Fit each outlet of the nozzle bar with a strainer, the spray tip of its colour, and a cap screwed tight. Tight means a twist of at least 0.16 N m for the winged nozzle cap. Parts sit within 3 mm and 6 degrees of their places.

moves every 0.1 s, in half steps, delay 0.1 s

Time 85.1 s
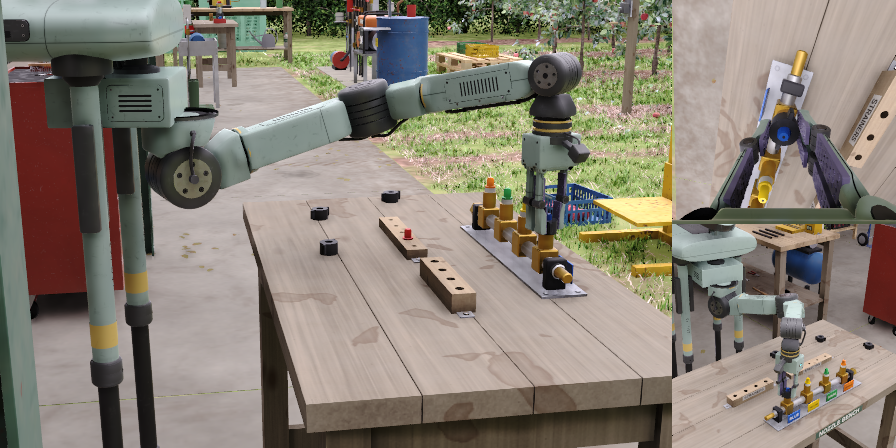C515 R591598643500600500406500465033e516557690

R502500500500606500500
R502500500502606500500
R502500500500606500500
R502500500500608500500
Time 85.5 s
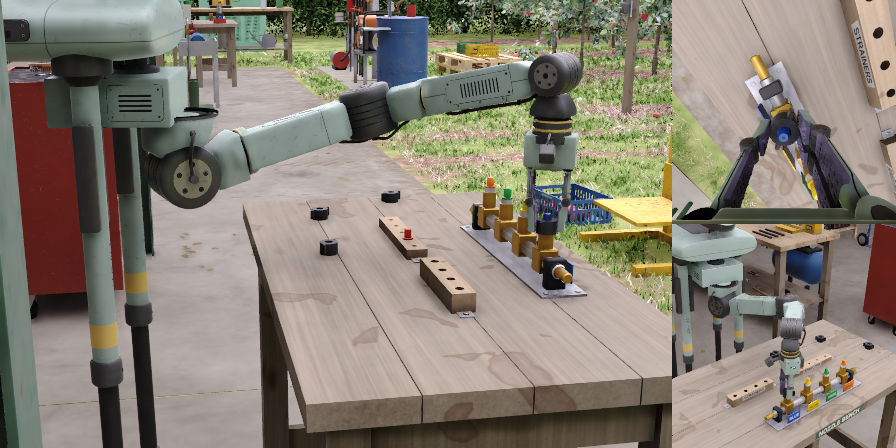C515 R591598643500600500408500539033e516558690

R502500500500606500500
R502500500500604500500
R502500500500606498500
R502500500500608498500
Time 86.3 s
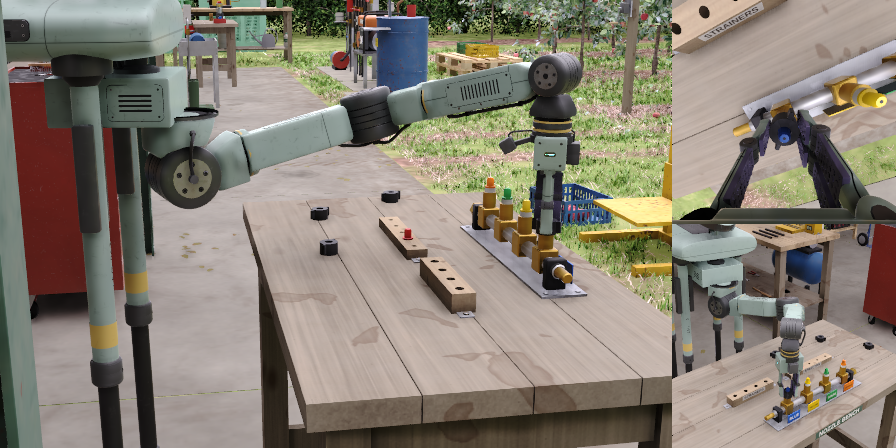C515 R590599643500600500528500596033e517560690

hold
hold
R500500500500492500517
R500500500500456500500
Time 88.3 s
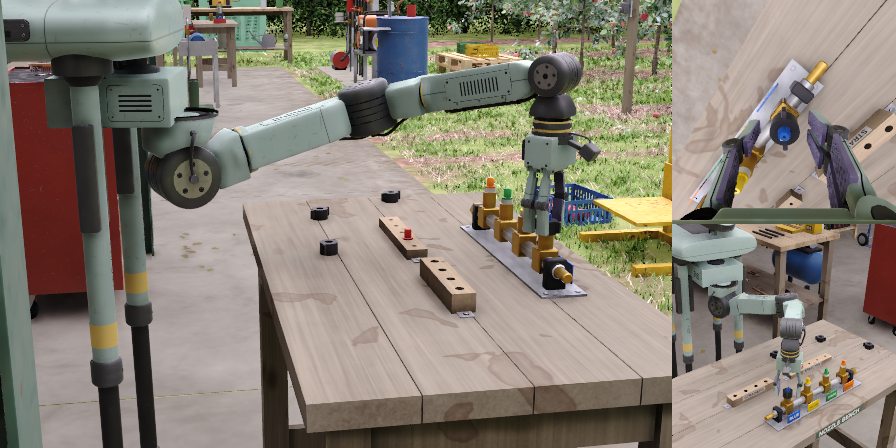C515 R591598643500600500440500420060e515556690

R498500500500390500500
R500498500500390500500
R500500502500390500500
R500500500500392500500
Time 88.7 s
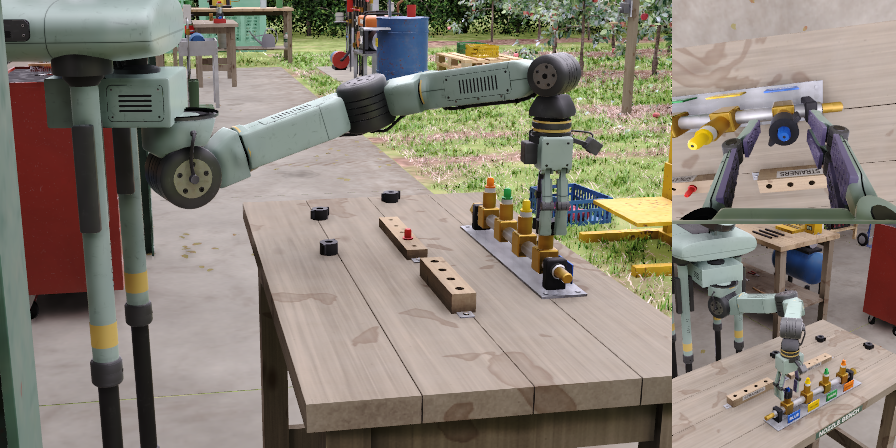C515 R591598643500600500516500401060e515554690

R500500498500394500500
R500498500500390500500
R498500500500390500500
R500500500500392500500
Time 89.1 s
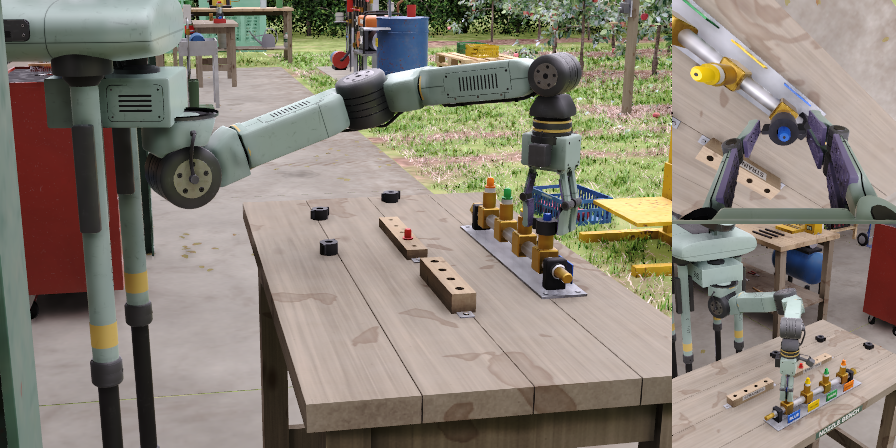C515 R591598643500600500581500442060e514552689

R500500498500390500484
R500500498498392500500
R500500500500398500500
R500500500500436500500
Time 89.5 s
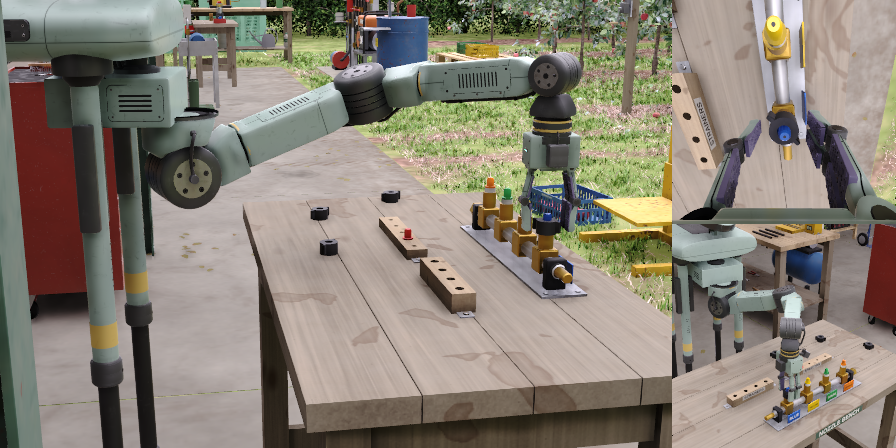C515 R591598643500600500598500518055e514550689

hold
R500500500500496500500
R500500502500500500481
R500500500
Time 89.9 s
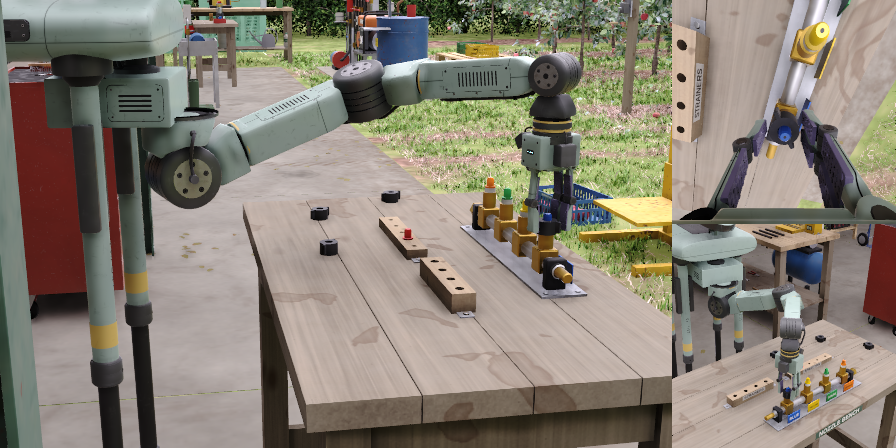C515 R591598643500600500589500545044e513549689

hold
hold
hold
hold
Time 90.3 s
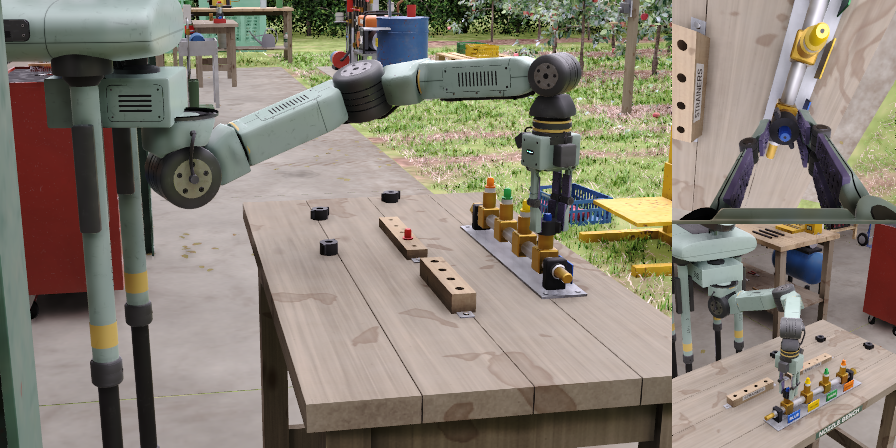C515 R591598643500600500589500545033e513549689

hold
hold
R500500500500542500500
R500500500500586500500
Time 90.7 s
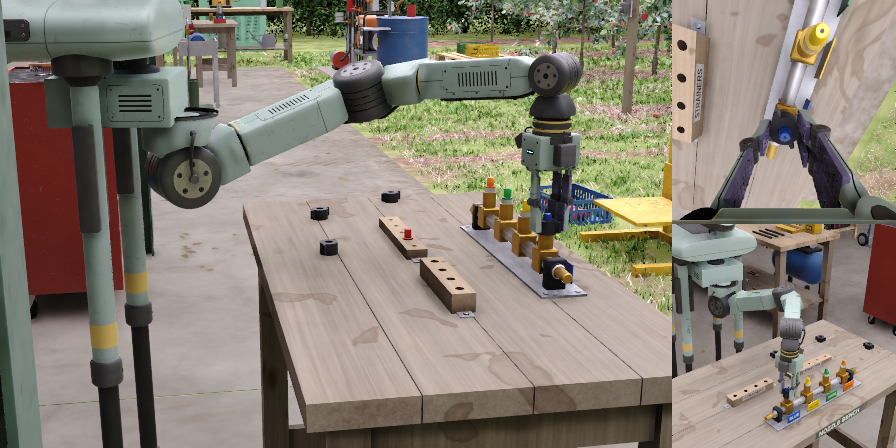C515 R591598643500600500591500542033e513549689

R500500502500606500500
R500500502500606500500
R500500502500606500500
R502500502500606500500
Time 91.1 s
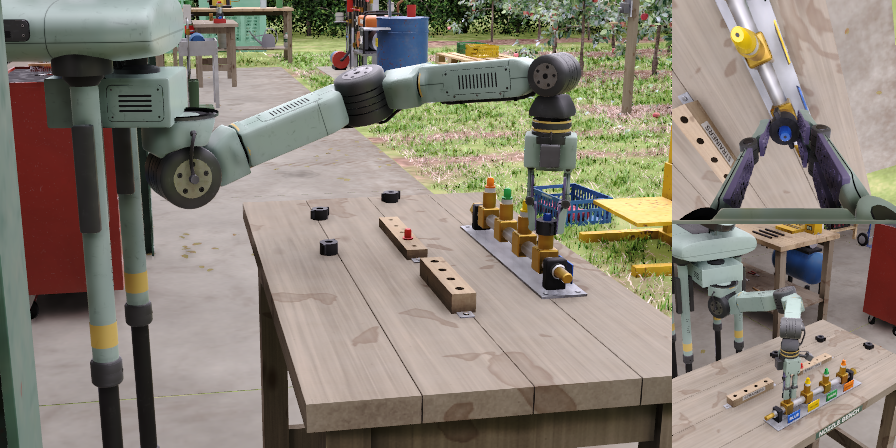C515 R590598643500600500595500469033e514551689

R502500500500608500500
R502500500500608500500
R502500500500606500500
R502500502500608500500
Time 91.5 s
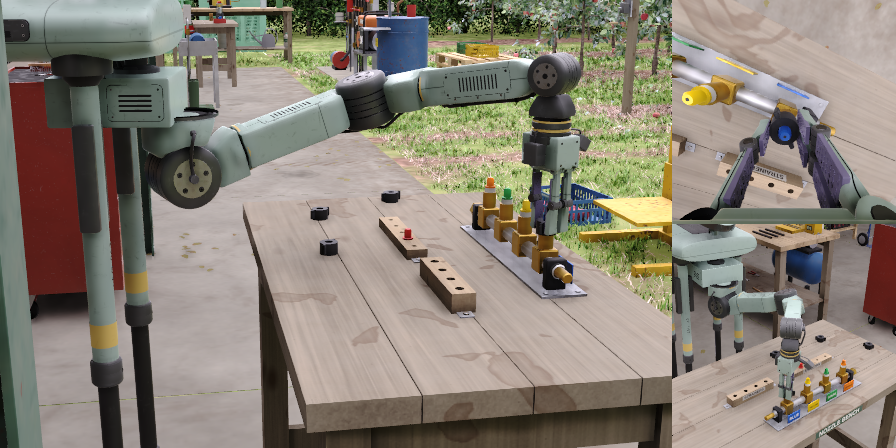C515 R590598643500600500546500411033e515553690

R502500500500606500500
R502500500500604500500
R502500500500608500500
R502500500500606500500
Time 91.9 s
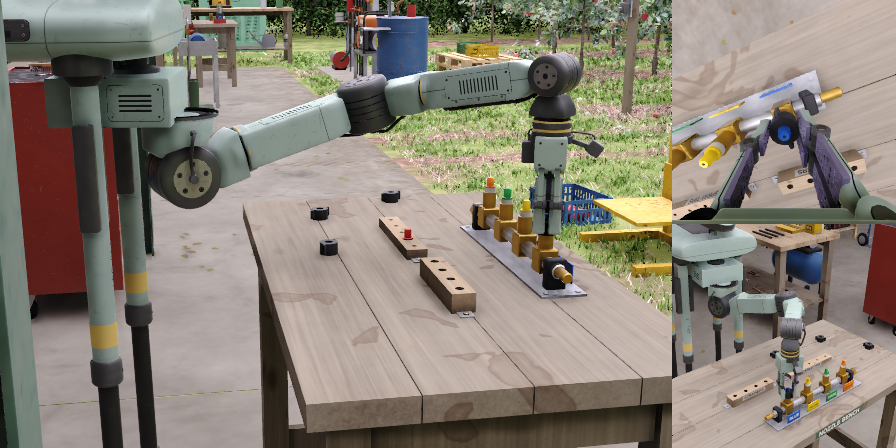C515 R591599644500600500471500404033e515555690

R502500500500608500500
R502500500500608500500
R502500500500606500500
R502500500500606500500
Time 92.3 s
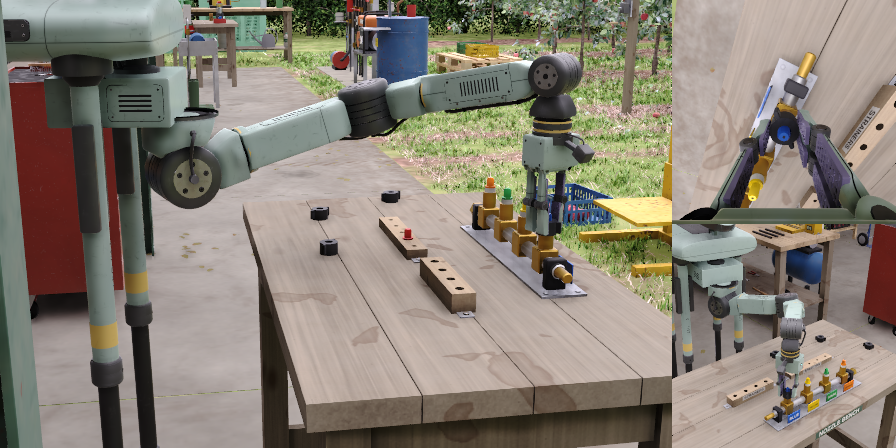C515 R591599644500600500412500453033e516557690

R502500498500606500500
R502500498500606500500
R502500498500606500500
R502500500500606500500
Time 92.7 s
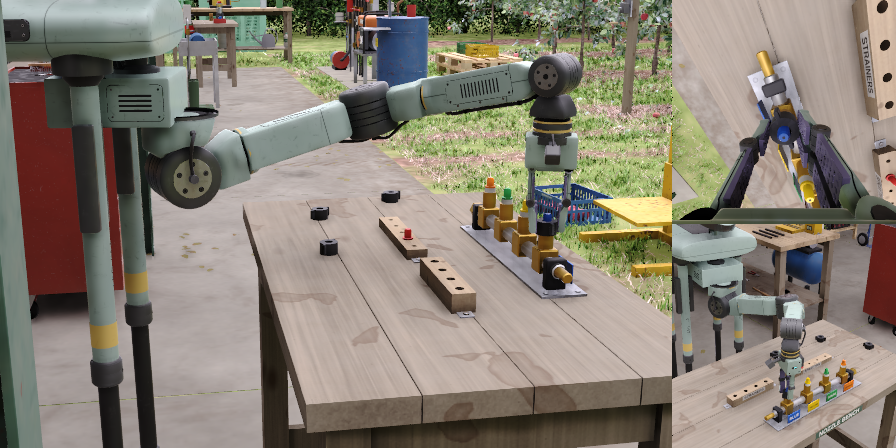C515 R591599643500600500404500527033e516558690

R500500500500608500500
R500500498500606500500
R500500498500606500500
R500500498500608500500
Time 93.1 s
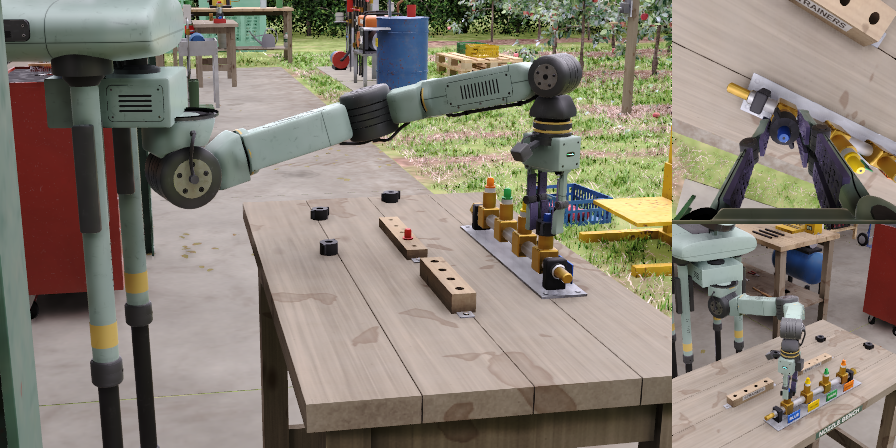C515 R591599643500600500451500587033e516559690

R500500500500604500500
R500500500500602500500
R500500500500576500500
R500500500500544500510
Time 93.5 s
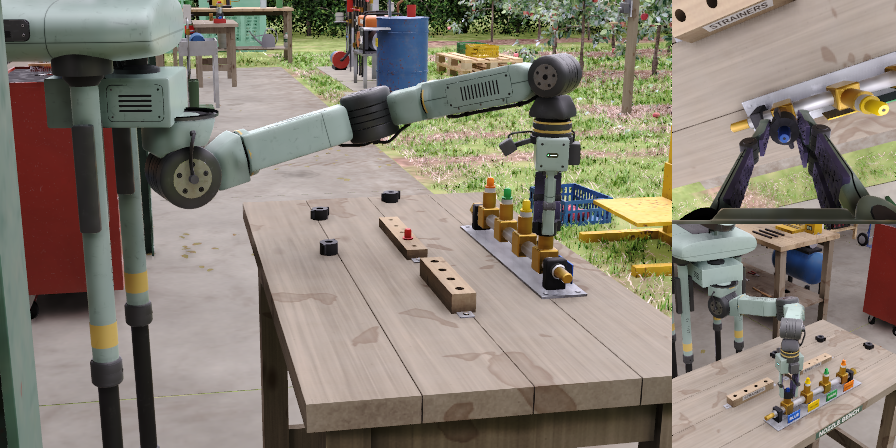C515 R591599643500600500522500598033e516560690

R500500500500520500500
hold
hold
R500500500500492500517
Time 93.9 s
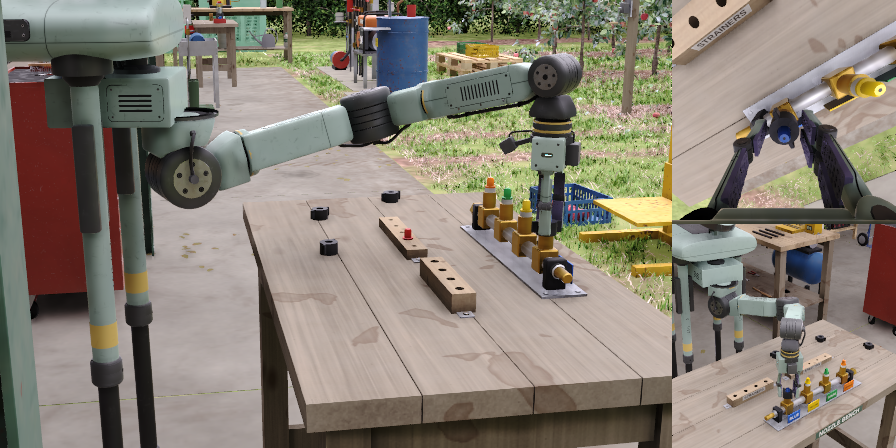C515 R591599643500600500535500594043e517560690

R500500500500456500500
R500500500500416500500e500504500
R500500500500396500500
R500500500500390500500
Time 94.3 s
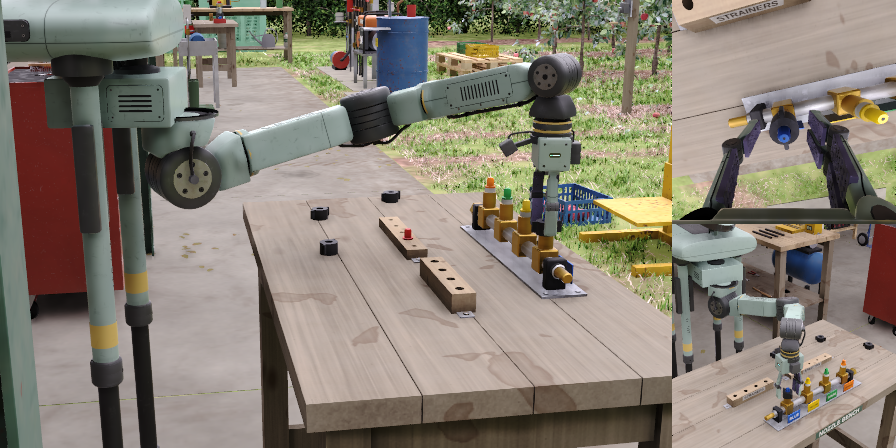C515 R591599643500600500495500600060e517560690

R502498500500390500500
R500500500500390500500
R500500500500394500500
R500500502500392500500
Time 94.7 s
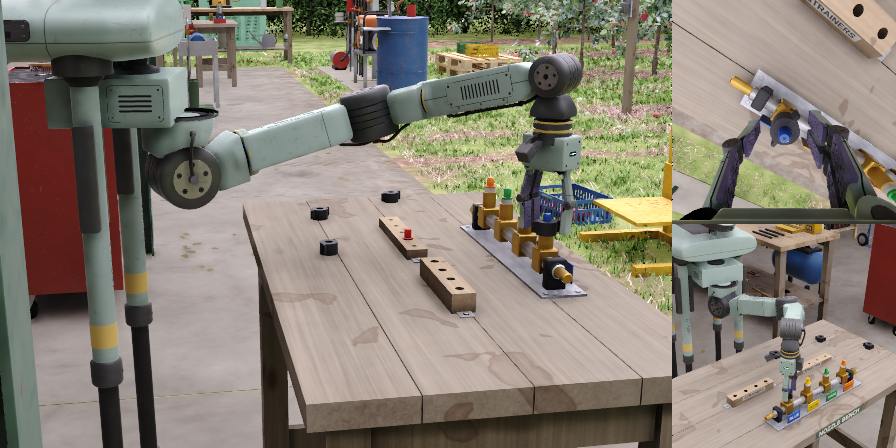C515 R591599643500600500425500567060e516559689

R500500502500392500500
R500500500500392500500
R500500500500392498500
R500500500500390498500
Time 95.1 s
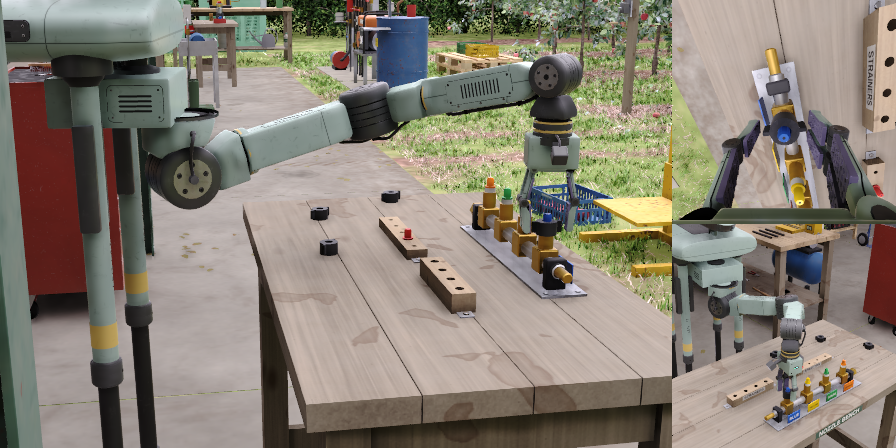C515 R591599643500600500400500494060e516558689

R500500502500392500500
R500500500500392500500
R500500500500392500500
R500500500500392500500
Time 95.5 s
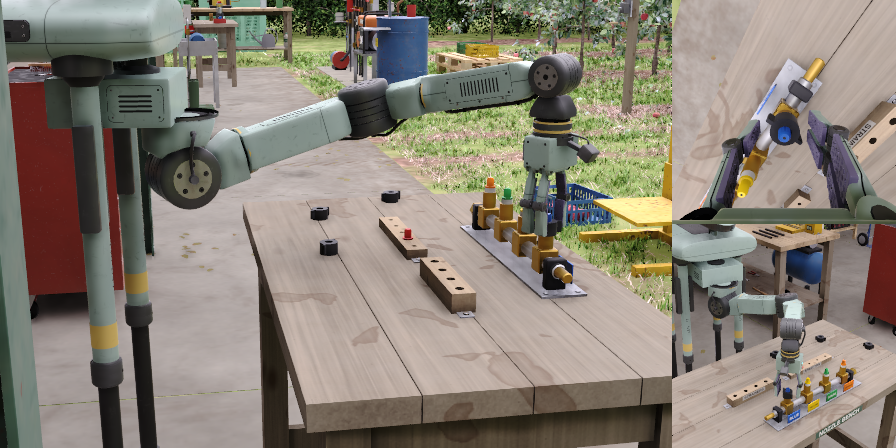C515 R591599643500600500434500425060e516557690

R500500500500392500500
R498500500500392500484
R498500500500390500500
R500500500500400500500e496500503
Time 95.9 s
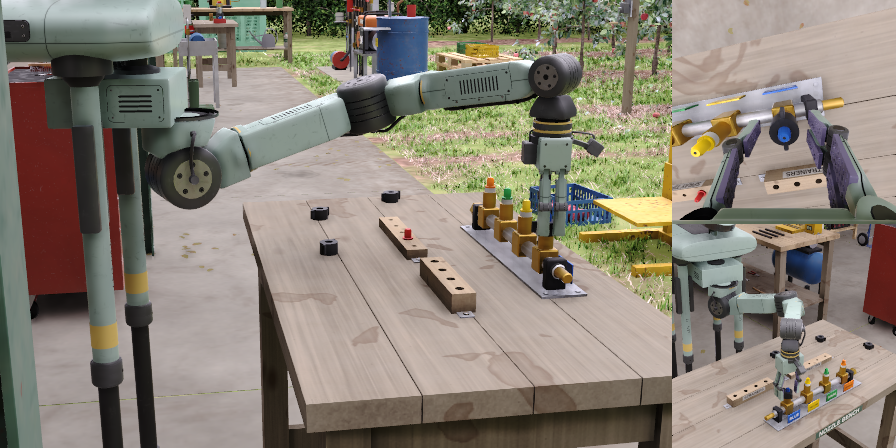C515 R591599644500600500507501400057e515555689

R500500500500436498500
R500500500500476500500
hold
R500500498500500500481
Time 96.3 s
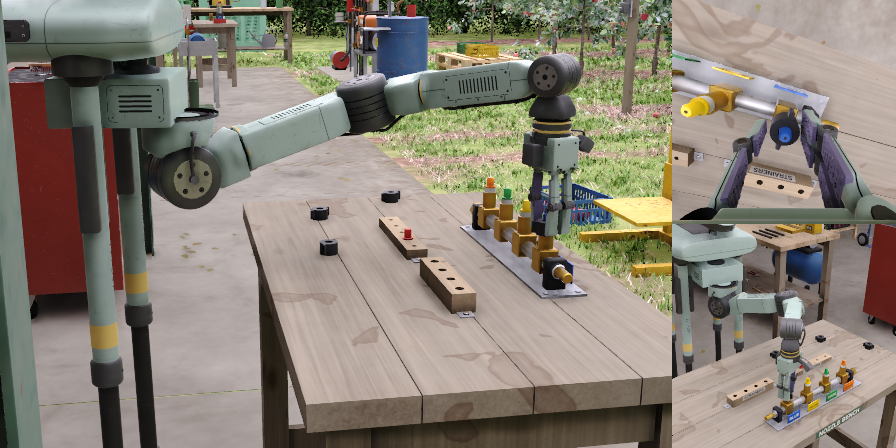C515 R591599644500600500544500410044e515555690

R500500500
hold
hold
hold
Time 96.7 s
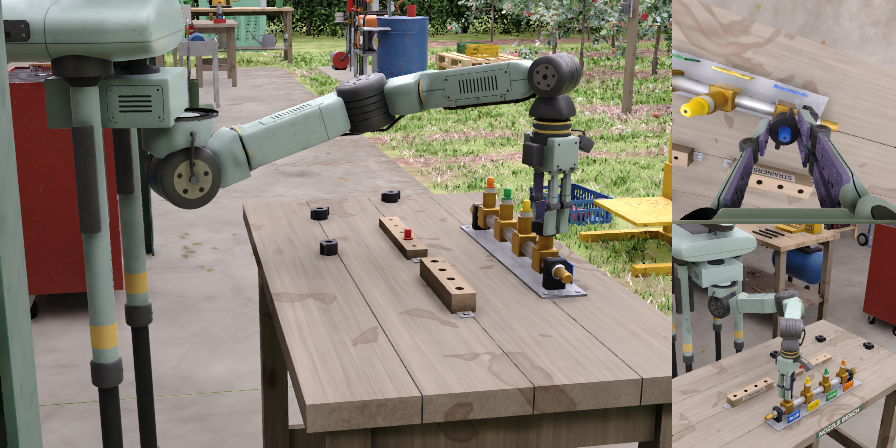C515 R591599643500600500544500410033e515554690

hold
hold
hold
R500500500500544500500
R500500500500588500500
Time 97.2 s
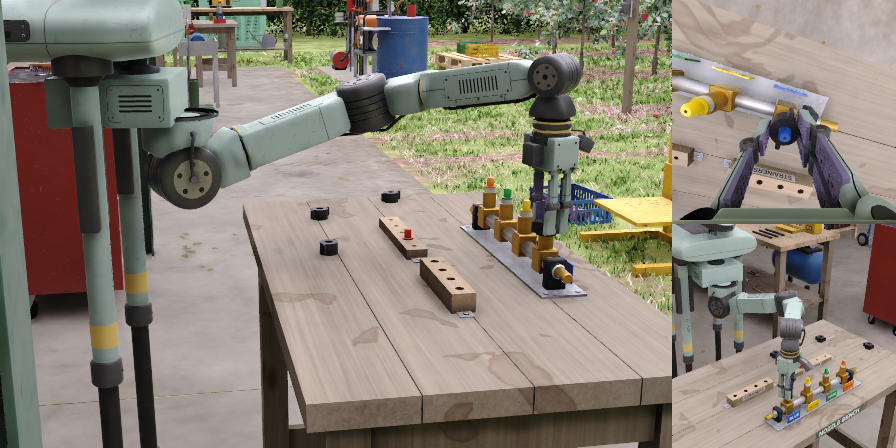C515 R591599643500600500542500409033e515554690

R500500500500608500490
R500500500500608500500
R500500500500608500500
R500500500500608500500
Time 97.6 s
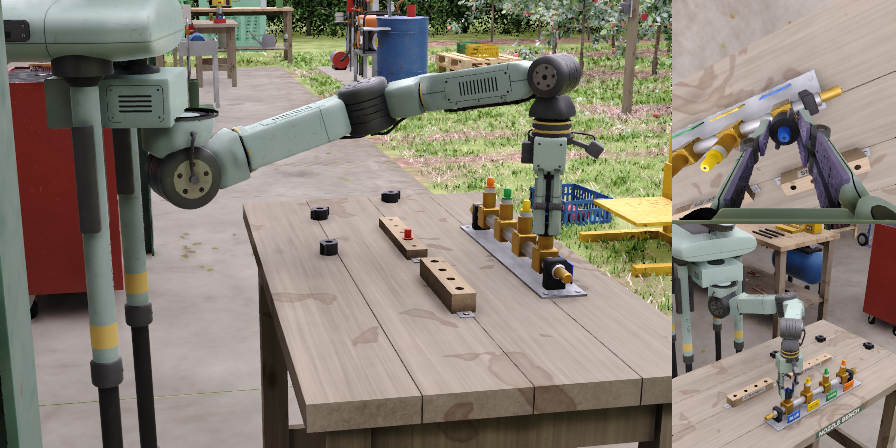C515 R591599643500600500467500406033e515556690

R500500500500608500500
R500500500500608500500
R500500500500608500500
R500500500500608500500
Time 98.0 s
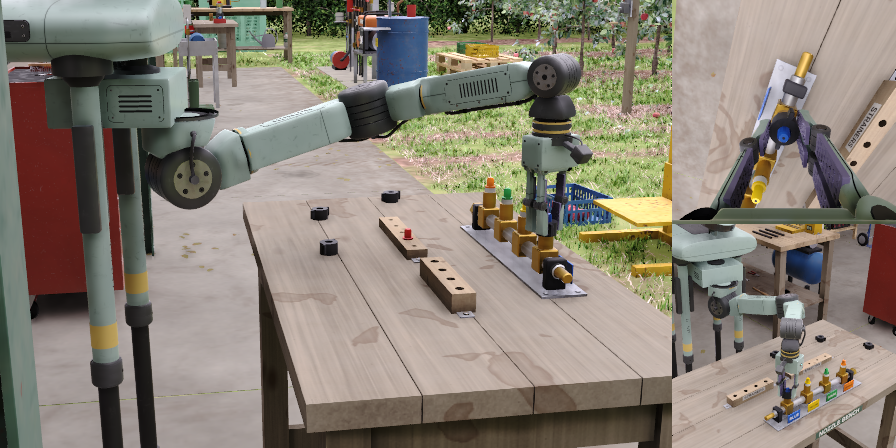C515 R591599643500600500409500458033e516558690

R500500500502606500500
R500500500502606500500
R502500500500608500500
R502500500500610500500
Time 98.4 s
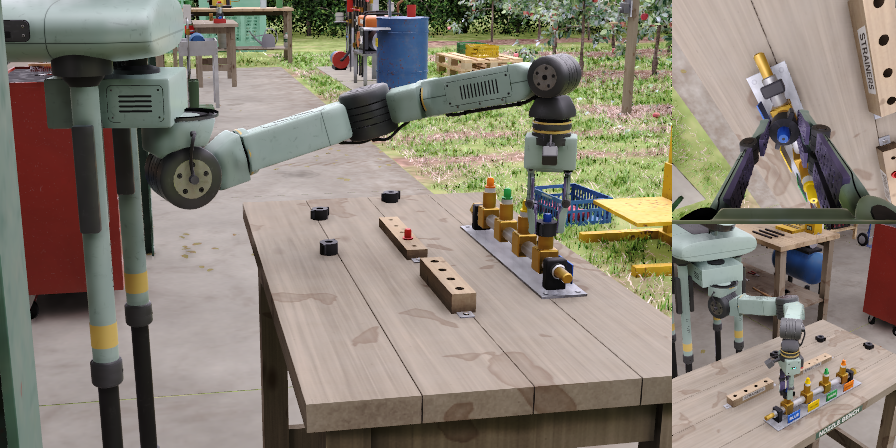C515 R591599643500600500406500533033e516559690

R502500500500610500500
R502500500500610500500
R502500500502610500500
R502500500502604500500
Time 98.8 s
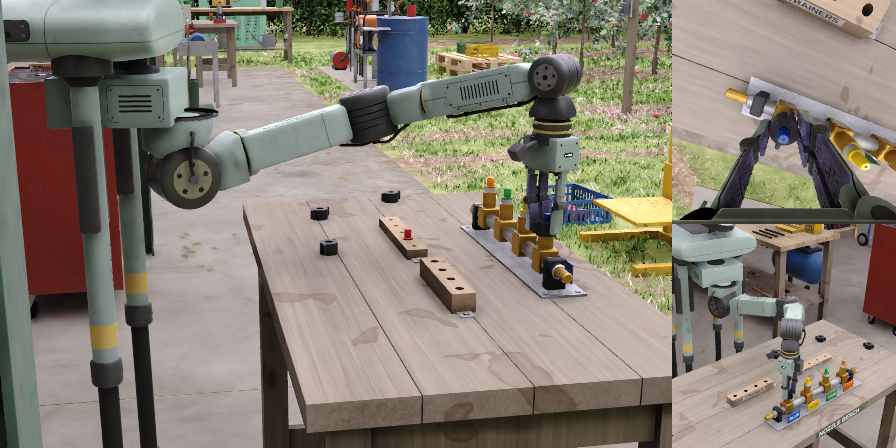C515 R591599643500600500458500591033e516560690

R502500500500596500500
R502500500500582500500
R502500500500560498500
R502500500500534498500
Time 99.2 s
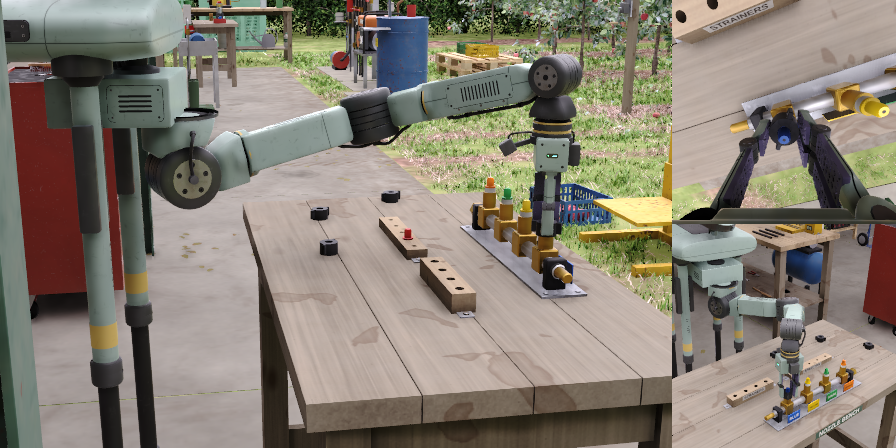C515 R590599643499600500519500598034e517560690

R502500500500518500500
R500500500
hold
hold
R500500500500502500512
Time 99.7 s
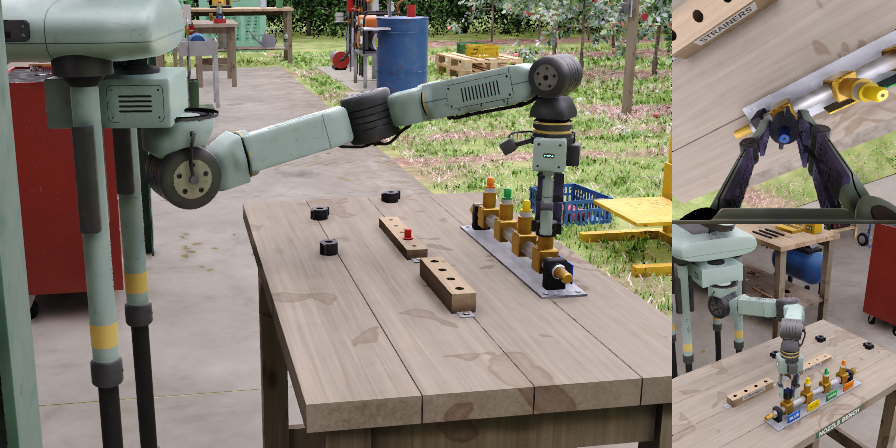C515 R591599643500600500530500595033e517561690

hold
hold
hold
hold
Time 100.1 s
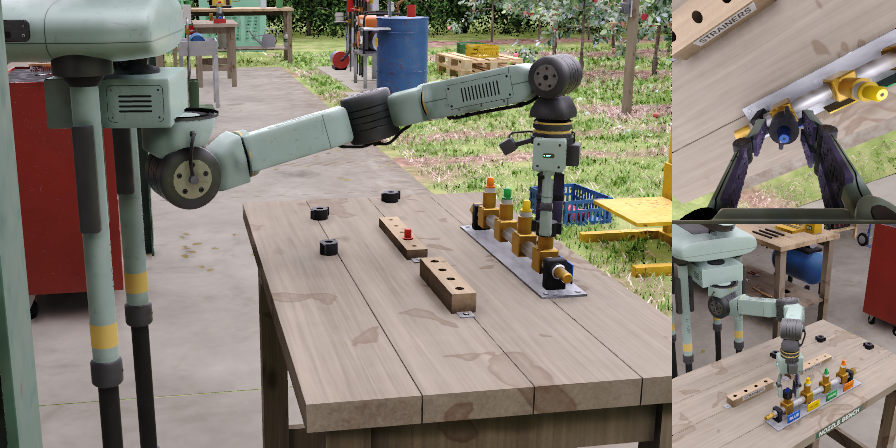C515 R591599643500600500530500595045e517561690

hold
R500488500500500500503
R500468500
R498450500500494500500
R494444501500484500500
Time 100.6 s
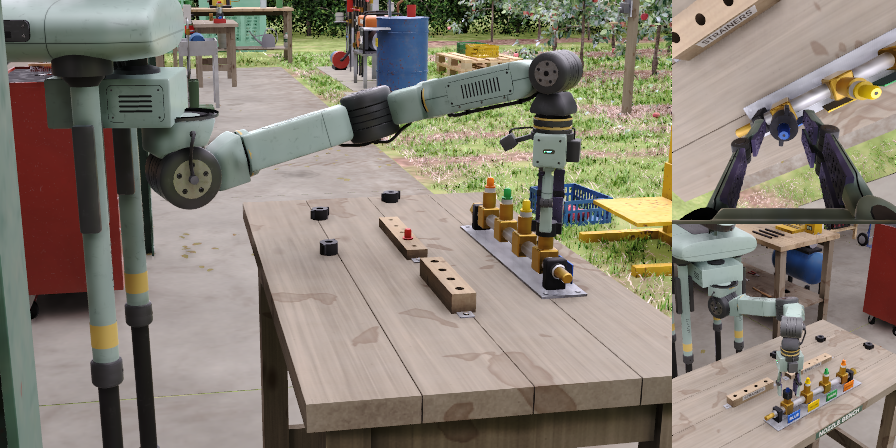C515 R591596643500600500531500595048e517559689

R477452511500462500500
R451466525500434498500e469468553
R431484539500412500500e451466580
R418498545500398500500e444476589
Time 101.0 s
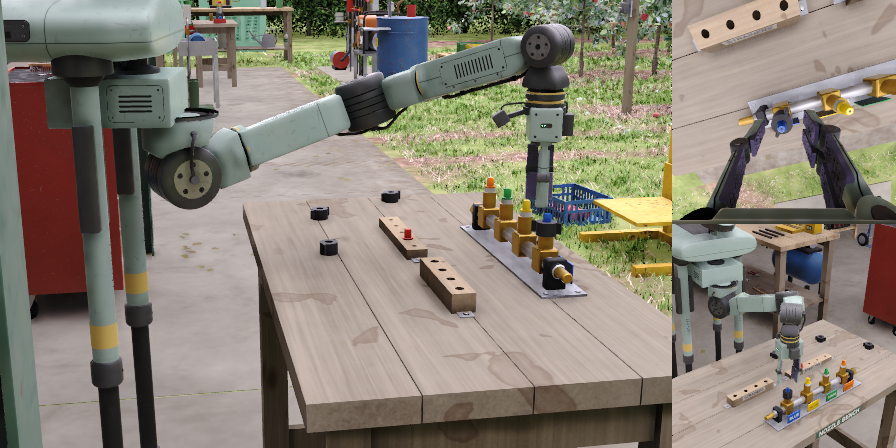C515 R586586646500600500504500600048e513553692

R412510545500392502500e437484590
R411514543498392502500e435486582
R411516543498392502500e433490577
R411520543498390502500e430496573
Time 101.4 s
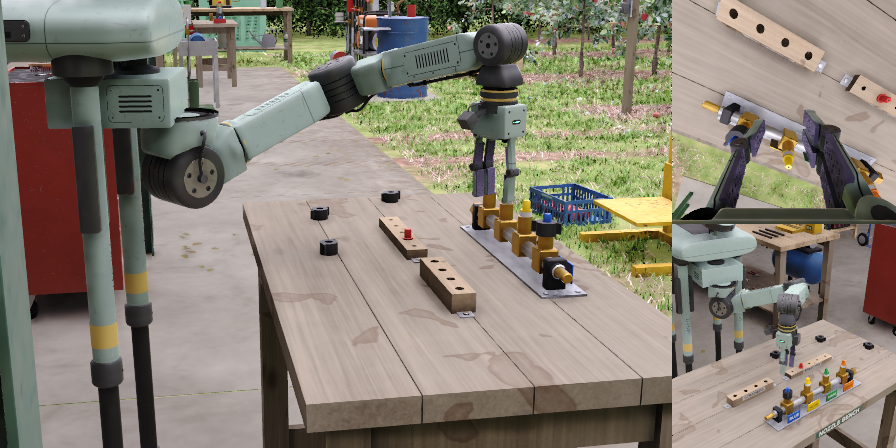C515 R568587655501600501434500575048e500548711

R414522545498392502500e425490566
R414522545498392502500e418482559
R413522543500392502500e415480553
R415526543500392502500e418492549
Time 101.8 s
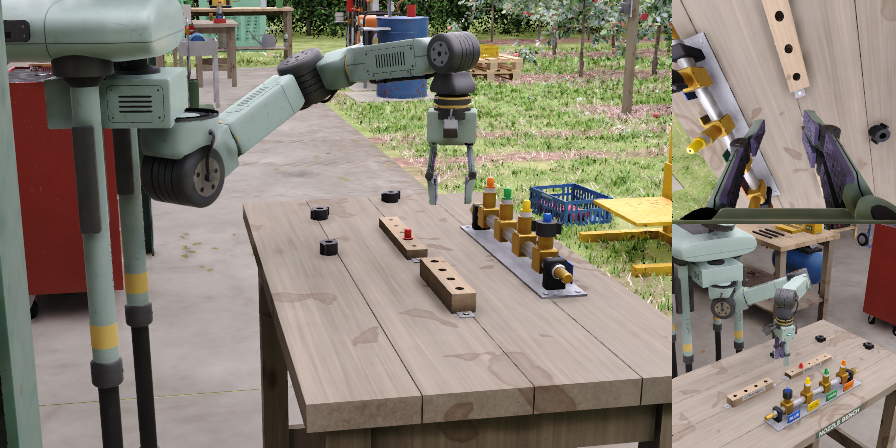C515 R549591664501600500400501505048e484546725

R414528545498390500500e421516552
R414526545498392500500e416514547
R413528543498392502500e415518543
R413530543500390502500e408514536
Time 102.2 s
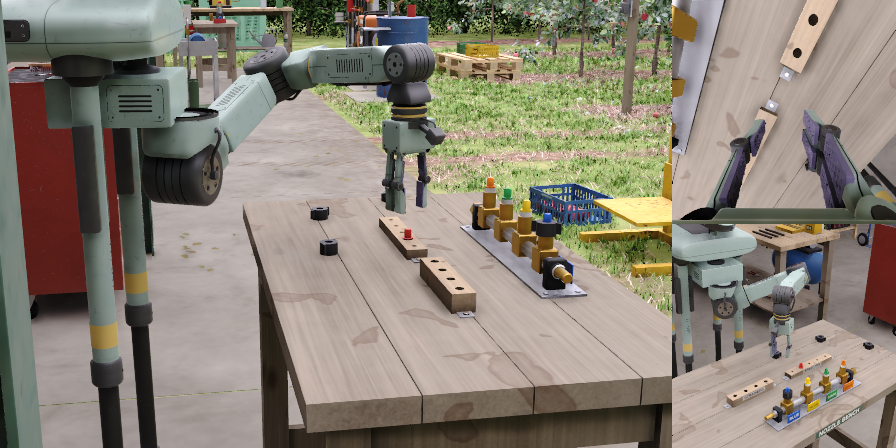C515 R532597673501600500425501434048e466546735

R417530543500392502500
R415530543498392502500e398508523
R417530543498392500500e398516519
R419534542500394500500e392506508
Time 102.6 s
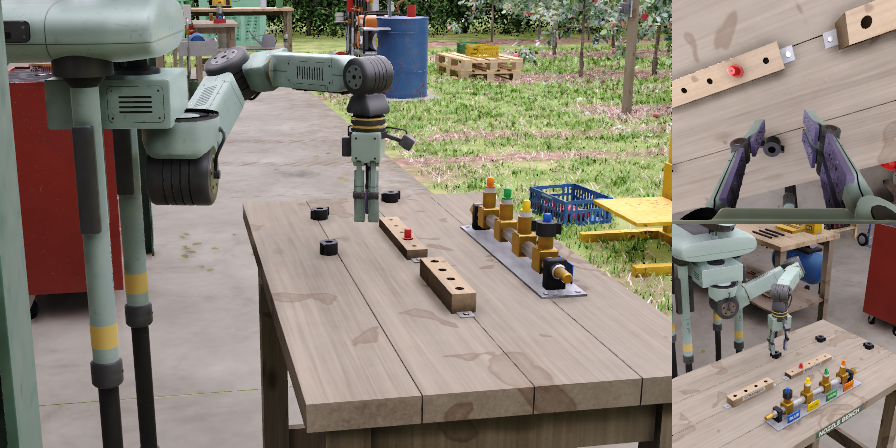C515 R514603682501600500495500400048e446548741

R432532534500408502500
R447526526500430502500e428496494
R472516514500458502500e464508501
R489508506500482500500e488514504
